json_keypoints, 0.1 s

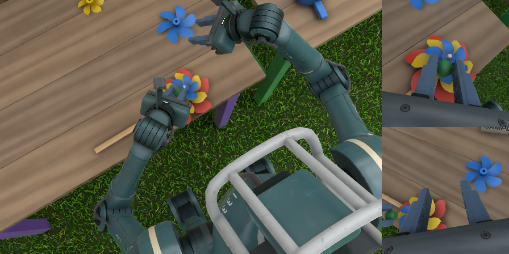R 525 -53 224, 49 51 -71, 72 -69 0, 40. L 429 46 139, 52 -49 -70, -68 -74 2, 21. Base. Camera 132 137 1119, 20 -9 -98, -40 -92 0
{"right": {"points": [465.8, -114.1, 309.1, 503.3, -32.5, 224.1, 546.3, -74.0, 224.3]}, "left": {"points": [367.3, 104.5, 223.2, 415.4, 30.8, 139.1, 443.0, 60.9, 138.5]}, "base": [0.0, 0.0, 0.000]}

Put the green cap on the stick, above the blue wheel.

{"right": {"points": [465.9, -114.0, 309.3, 503.5, -32.4, 224.2, 546.4, -73.9, 224.4]}, "left": {"points": [366.6, 103.4, 222.6, 422.0, 37.4, 138.5, 435.5, 52.1, 138.2]}}
